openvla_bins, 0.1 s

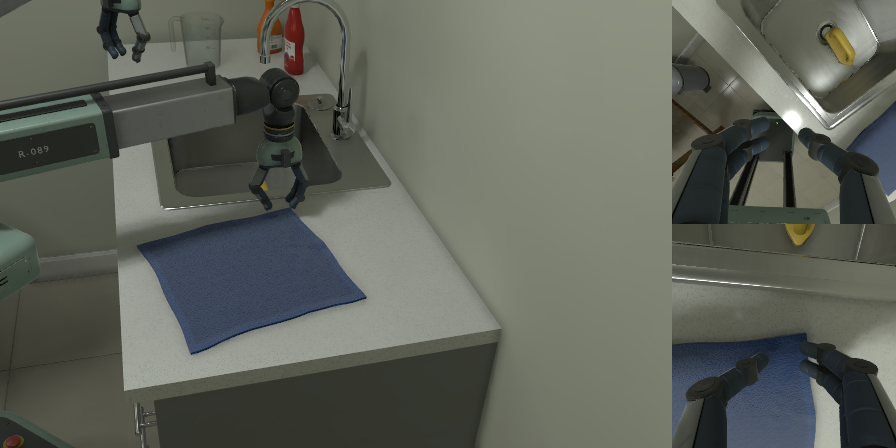R -114 -47 1459, -3 83 55, 92 -19 35, 32, tips 0 -25 145, 12 24 146, -12 24 146. L -434 -357 1491, -5 83 55, 87 30 -39, 31, tips 0 24 146, 12 -24 147, -12 -24 147. Camera 1717, 5 -83 -55

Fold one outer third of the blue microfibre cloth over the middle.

128 131 130 128 128 128 48 128 132 127 128 125 127 128 125 127 128 128 128 128 128 128 64 128 128 128 128 128 128 128 128 128
